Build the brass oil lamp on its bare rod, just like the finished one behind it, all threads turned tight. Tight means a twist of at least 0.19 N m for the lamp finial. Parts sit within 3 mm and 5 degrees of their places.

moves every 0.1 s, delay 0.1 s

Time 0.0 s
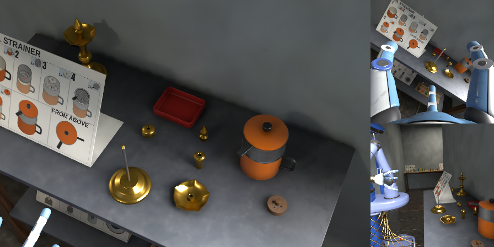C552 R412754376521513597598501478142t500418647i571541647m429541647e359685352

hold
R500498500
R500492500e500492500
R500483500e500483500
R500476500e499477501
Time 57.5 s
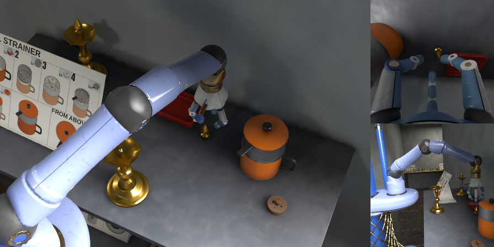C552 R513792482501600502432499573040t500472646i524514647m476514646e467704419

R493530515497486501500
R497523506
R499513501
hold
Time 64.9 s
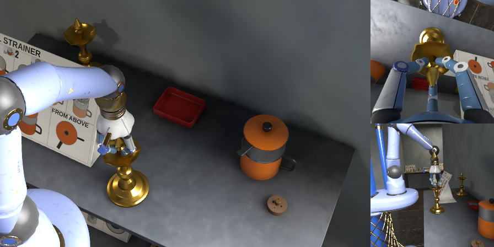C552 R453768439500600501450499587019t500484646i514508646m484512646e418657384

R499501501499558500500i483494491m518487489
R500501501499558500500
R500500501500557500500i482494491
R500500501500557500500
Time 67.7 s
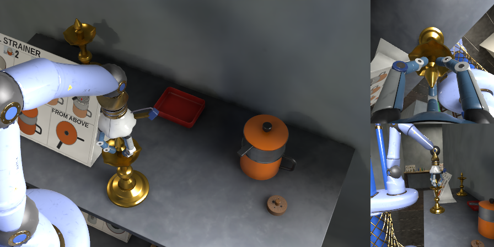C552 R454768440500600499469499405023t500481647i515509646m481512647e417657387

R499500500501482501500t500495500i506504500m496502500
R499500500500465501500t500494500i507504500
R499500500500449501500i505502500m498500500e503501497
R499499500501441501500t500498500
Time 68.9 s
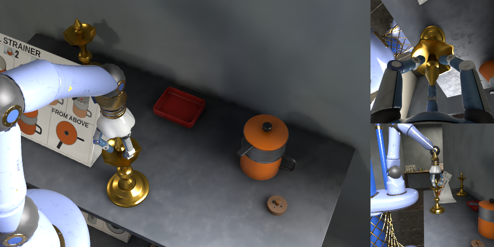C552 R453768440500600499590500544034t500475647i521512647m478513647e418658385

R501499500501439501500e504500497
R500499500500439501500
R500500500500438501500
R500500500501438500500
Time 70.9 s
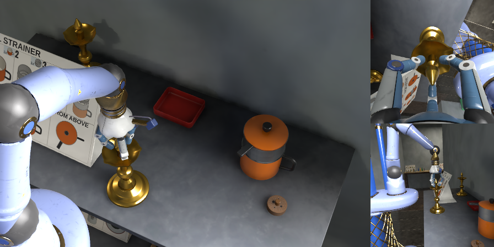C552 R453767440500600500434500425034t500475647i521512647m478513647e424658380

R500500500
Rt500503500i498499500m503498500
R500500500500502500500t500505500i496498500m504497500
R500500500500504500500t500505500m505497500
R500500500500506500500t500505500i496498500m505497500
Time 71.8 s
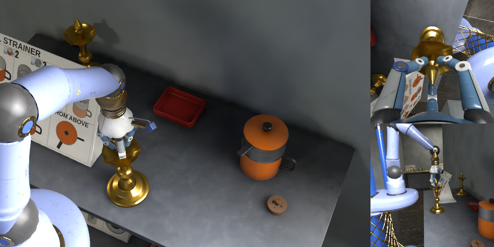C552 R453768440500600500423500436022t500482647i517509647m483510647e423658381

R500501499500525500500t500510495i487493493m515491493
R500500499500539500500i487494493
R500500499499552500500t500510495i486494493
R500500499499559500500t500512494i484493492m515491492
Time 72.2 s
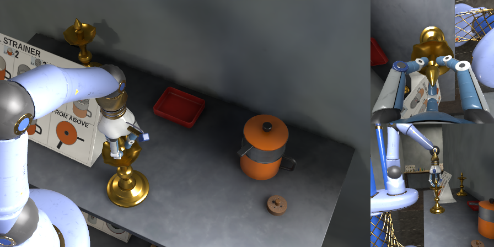C552 R453768440500600500400500492020t500483646i516508646m484509646e422658382

R500500500499559500500t500513494i483492491m517490491
R500500500500561500500t500513494i482492490m518489490
R500500500500559500500
R499499500499560500500m517490491
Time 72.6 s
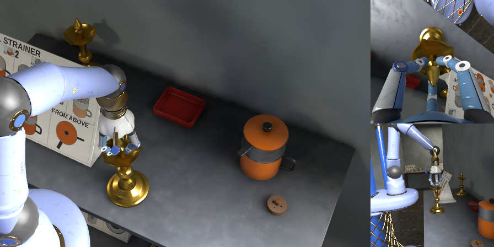C552 R453768440500600500429500571019t500483646i516508646m485509646e420658383

R500500500499560500500
R500500500499560500500
R500499500500560499500
R500500500500560499500
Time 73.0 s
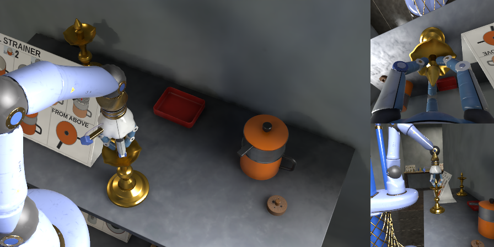C552 R453768440500600500497500600019t500483646i516508646m485509646e418657384

R500500500500560500500
R500500500500560500500
R500500500499559500500
R500500500499559500500
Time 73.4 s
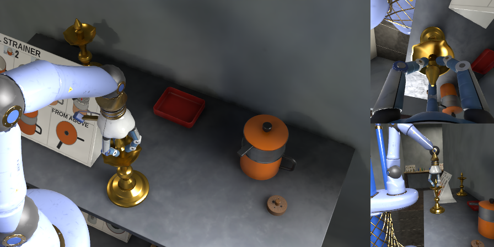C552 R453768439500600499581500559019t500483646i516508646m485509646e418657385

R501500500500561500500e502501499
R501500500500561499500
R501500500500560499500
R501500500500559500500i480494490m516490491
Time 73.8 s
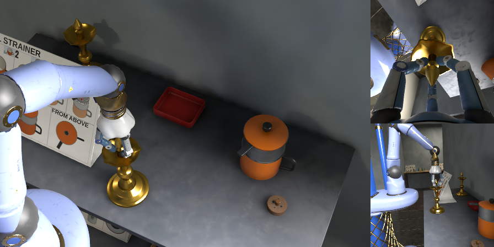C552 R453768440500600500597500477019t500483646i516508646m485509646e418658385

R501500500500560500500
R501500500500560499500
R501500500500559499500
R501500499500560499500
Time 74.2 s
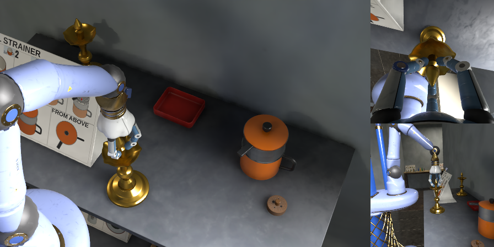C552 R453768440500600500555500416019t500483646i515509646m484508646e417658386

R501500499499560500500
R501500499499561500500
R501500499500556499500
R500500499500535499500
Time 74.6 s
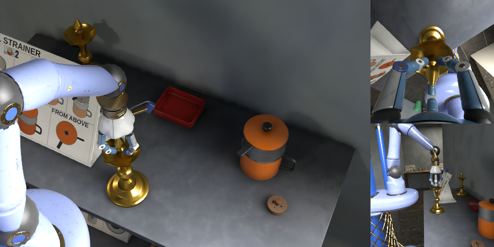C552 R453768440500600500467500406019t500483646i515509646m484508647e416658386

R500500499500514500500i483492490m518492490
hold
hold
R500500499499497499500t500507497i491496496m509496496
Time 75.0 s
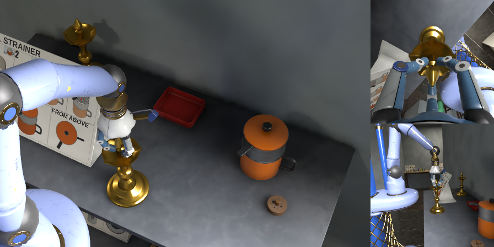C552 R453768440499600500462500407019t500483646i515509646m484508646e416658386

R500500499499495500500t500501500i499500500m500499500
R500500499500494500500t500499500i501501500m499500500
R500500499500493500500t500499500i501501500m499501500
R500500499500490500500t500498500i502501500m499501500
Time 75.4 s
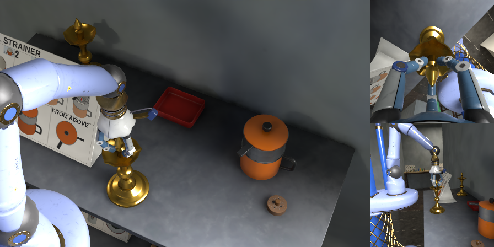C552 R453768440500600500469500405023t500481647i516510646m481508647e416658386

R500500500500483500500t500498500i502501500m499502500
R500500500500466500500t500495499i504502500m496504499
R500500500500449500500i504502500m497503499
R500500500500441501500t500497500m498502500
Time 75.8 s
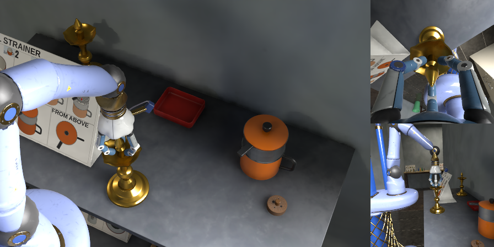C552 R453768440500600500515500401031t500476646i520511646m479512646e416658386

R500500500501439501500e504500497
R500499500501438501500
R501499499501438500500
R500500500500439500500
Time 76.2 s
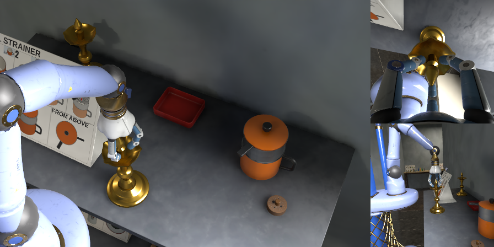C552 R453768439500600500586500448034t500475647i521512646m478512647e417657385

R500500500500438501500
R500500500500438501500
R500500500500439501500
R500500500500439500500
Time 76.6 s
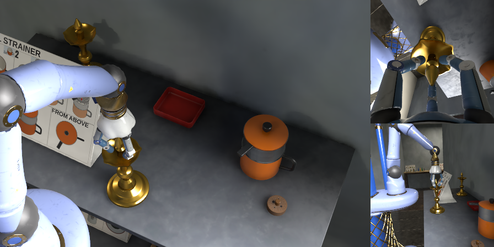C552 R453768439500600500594500534034t500475647i521512646m478512647e418658385

R500499500501439500500
R500499500501438501500
R500500500500438501500
R500500500500439500500
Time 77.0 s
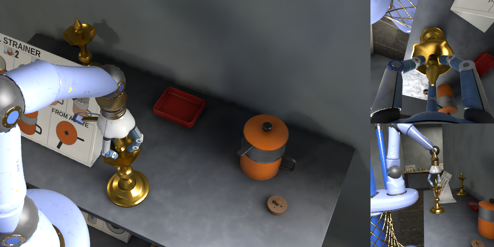C552 R453768440500600500533500594034t500475647i521512646m478512647e418658385

R500499500500439500500e504500497
R500499500500439500500
R501500500500439501500
R500500500500438501500
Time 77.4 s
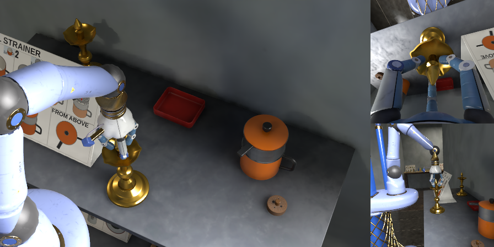C552 R453768439500600500448500585034t500475647i521512646m478512647e420658384

R499499500501439500500
R500499500501439500500
R500500500500438500500
R500500500500440500500e507501496
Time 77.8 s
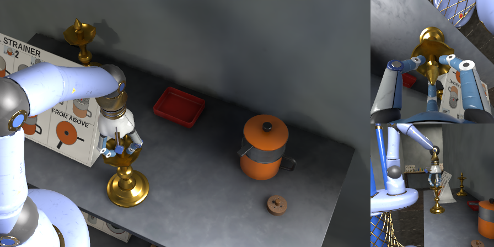C552 R453768440500600500401500513034t500475647i521512646m478512647e420658383

R500500500500440500500
R500500500501439501500
R500500500501442501500
R500499500501462500500
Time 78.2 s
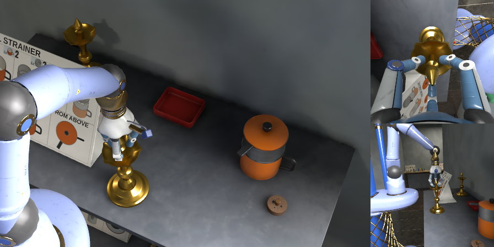C552 R453768440499600500425499434034t500475647i521512646m478512647e424658381

hold
R500500500
hold
hold
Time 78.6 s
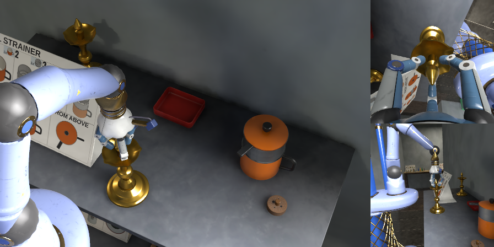C552 R453768440500600500434500425034t500475647i521512646m478512647e424658380

hold
R500500500500502500500t500505500i496498500m505498500
R500500500500504500500
R500500500499505500500t500505500i496498500m505497500
R500500500499506500500t500505500i496497500m505497500
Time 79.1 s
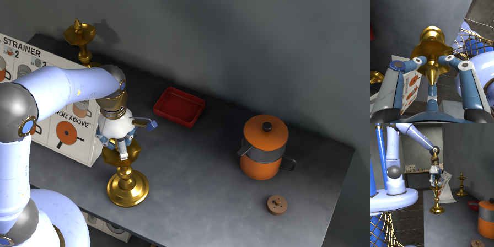C552 R453768440500600500430500428025t500480647i518511647m482511647e424658381

R500501500500507500500t500505500i496498500m505497500
R500501500500509500500t500500499i498499500m500500499
R500501500500516500500t500505498i493496497m507495496
R500501500500525500500t500511495i487493493m514491492
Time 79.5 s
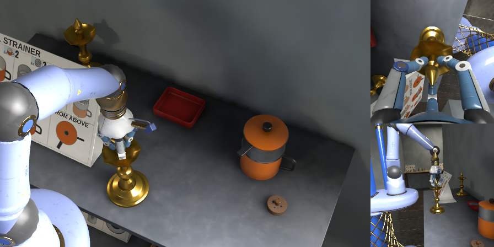C552 R453768440500600499423499436023t500481647i517509647m484510647e424658381

R500500500500540500500t500515493i482490489m518488489
R500500500500552500500
R500500500499559499500i483491490
R500499500499560499500i483492490
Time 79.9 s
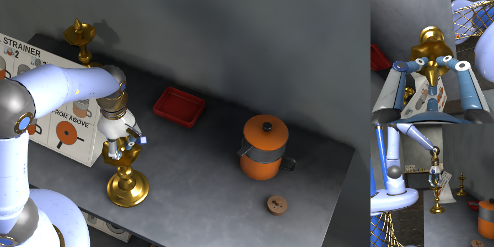C552 R453768440500600500400500493019t500483646i516508646m486510646e421658383

R500499500500560500500m516487490
R500500500500559500500
R501500500499559500500
R501499500499559500500
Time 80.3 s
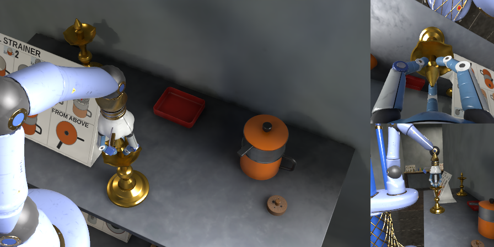C552 R453768440500600500429500571019t500483646i515509646m485510646e420658384

R501499500500561500500
R500500500500561499500
R500500500499560499500
R501500500499560500500
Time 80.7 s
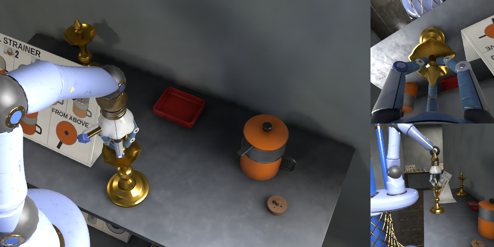C552 R453768440500600500508500600019t500483646i516509646m486510646e418657385

R501500499500560500500
R501500499500560499500m515487491e500501498
R500500499500559499500
R500500499500560500500
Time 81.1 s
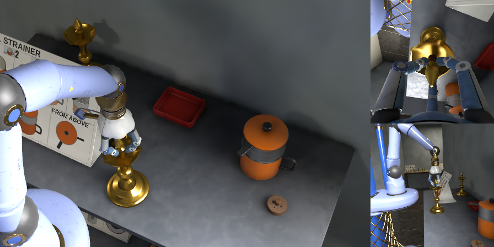C552 R453768440500600500581500559019t500483646i516509646m486510646e418658385

R500500499500559500500
R500500499500560500500
R500500499500561500500
R500500499499560500500i482492491m514486491
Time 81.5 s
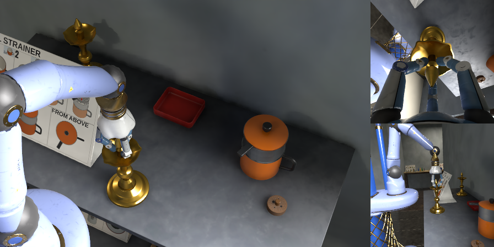C552 R453768440500600500597500477019t500483646i516509646m486510646e417658385

R500500499499560499500
R500500499500560499500
R500500499500560499500
R500500500500559500500
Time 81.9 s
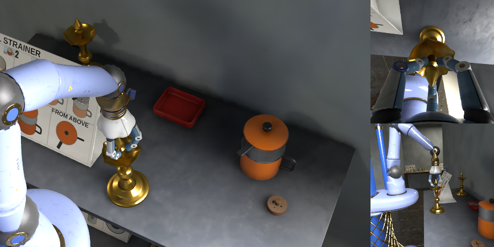C552 R453768440500600500536500407019t500482646i515509646m485509646e417658386

R500500500499560500500
R499500500499555499500
R499500500500535499500
R500500500500514500500
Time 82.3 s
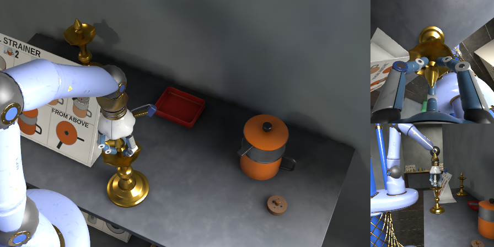C552 R453768440500600500464500407019t500482646i515509646m484508646e416658386

hold
R500500500500500500500
Rt500511495i488494494m512491493
R500500500500498500500t500504498i496498498m504497498
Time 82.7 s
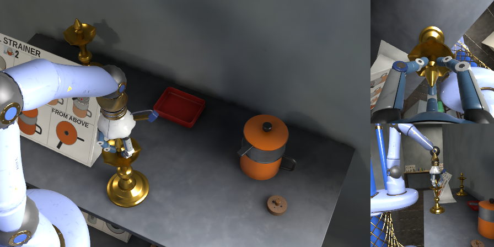C552 R453768440500600500462500407019t500482646i514509646m484508647e416658386

R500500500500495500500t500499500i501500500m499500500
R500500500500494500500t500499500i501501500m499500500
R500500500500494500500t500498500i501501500m499501500
R500500500500490500500t500498500i502501500m498501500
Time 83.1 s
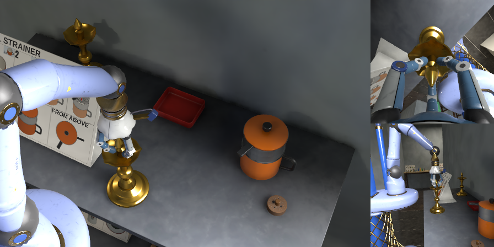C552 R453768440499600500469500405024t500480647i516510646m482509647e416658386

R500500500500483500500t500495500i504502500m495503500
R500500500500466500500i504502500m496503500
R500500500500449500500i504501500
R500500500500440500500e504500497
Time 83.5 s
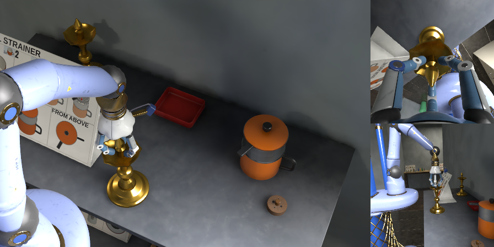C552 R453769440500600500505500400032t500476647i520512646m478512647e417658386

R500499500501440501500
R500499500501439501500
R500500500500438501500
R500500500500439500500
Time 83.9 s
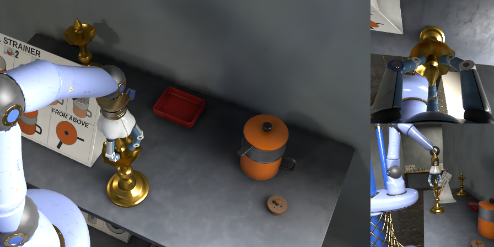C552 R453768440500600500580500439034t500475647i522512646m478513647e418658385

R500500500500438501500
R500499500500438501500
R500499500501439501500
R500500500501439501500
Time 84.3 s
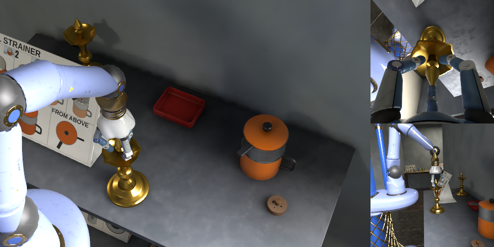C552 R453768440500600500597500524034t500475647i522512646m478513647e418658385

R500500500500439500500
R500500500500439500500
R500499500500438500500
R500499500500438501500
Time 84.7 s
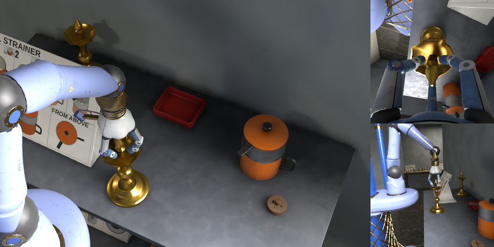C552 R453768440500600500543500590034t500475647i522512646m478513647e418658385

R500499500500439501500
R500500500501439501500e505500497
R500500500501439500500
R501500500500438500500
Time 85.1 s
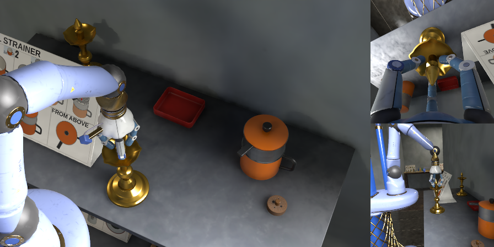C552 R453768440499600500448500585034t500475647i522512646m478513647e420658384

R500499500500439500500
R500499500500439500500
R500499499501439500500
R500500500501439500500
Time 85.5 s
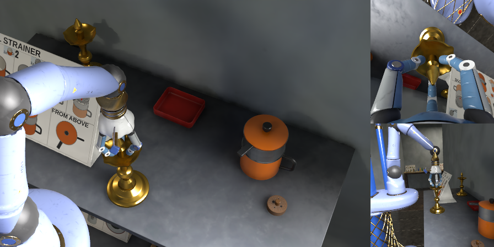C552 R453768440500600500403500525034t500475647i522512646m478513647e420658383

R500500500500438500500e507501495
R500500500500439500500
R500500500500443501500
R500500500500463500500
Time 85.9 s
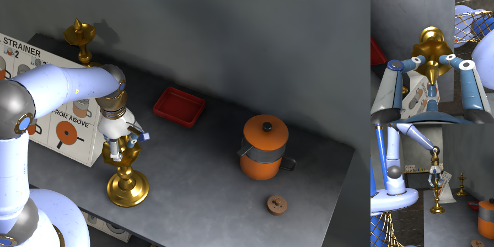C552 R453768440500600500419500441034t500475647i522512646m478513647e424658381

R500500500500486500500
hold
hold
R500500500500503500500t500503500i498499500m503498500
